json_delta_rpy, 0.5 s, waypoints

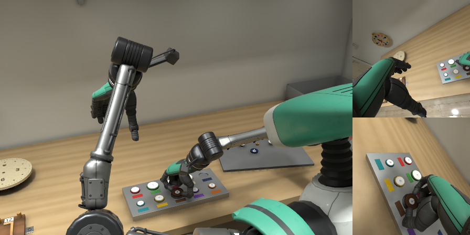R 536 93 860, -1 1 -100, 94 34 0, 19, tips 16 23 106, 17 70 107, 6 44 68, -10 41 60, -21 40 54. L 467 285 1185, 0 0 -100, -100 0 0, 96, tips 15 12 123, 21 -106 124, 4 -106 125, -13 -107 122, -28 -104 102. Base. Camera -242 613 1578, 75 -50 -44, -57 -82 -3

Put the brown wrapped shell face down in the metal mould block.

{"right": {"position": {"x": 0.3, "y": 0.2, "z": -5.6}, "grip": 0.24, "thumb": {"thumb_x": 0.0, "thumb_y": -3.2, "thumb_z": 0.2}, "index": {"index_x": 0.0, "index_y": 2.6, "index_z": 0.0}, "middle": {"middle_x": 0.0, "middle_y": 0.0, "middle_z": -0.1}, "ring": {"ring_x": -0.2, "ring_y": 0.2, "ring_z": -0.2}, "little": {"little_x": 0.5, "little_y": 0.0, "little_z": -0.2}}, "left": {"position": {"x": -0.1, "y": 0.0, "z": 0.1}}}
